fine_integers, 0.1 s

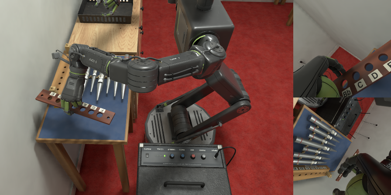R 456 -161 1109, 82 28 -51, -53 71 -47, 35, tips 15 22 124, 24 72 125, 6 72 125, -10 40 66, -21 39 59. L 582 263 943, 1 1 -100, -42 -91 -1, 53, tips 15 -11 125, 24 -79 125, 7 -79 126, -10 -42 59, -22 -41 53. Base. Camera 356 858 1717, -8 -61 -79, -99 11 1
45636,-16083,110881,-9173,18936,-1520,3450,1500,2207,12396,2379,7159,12485,645,7155,12487,-1010,4049,6570,-2116,3876,5936,58152,26341,94311,-30596,6742,-152,5287,1490,-1135,12453,2390,-7901,12529,657,-7942,12560,-972,-4188,5852,-2151,-4091,5291,0,0,0

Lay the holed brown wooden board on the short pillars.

45642,-16065,110882,-9176,18942,-1514,3479,1510,2178,12401,2378,7175,12488,643,7171,12493,-1017,4067,6555,-2084,3873,5927,58518,22949,94898,-30018,8993,-142,3809,1514,-2302,12361,2296,-7322,12470,647,-7458,12471,-1054,-4246,5749,-2151,-4191,5091,5,-4,0
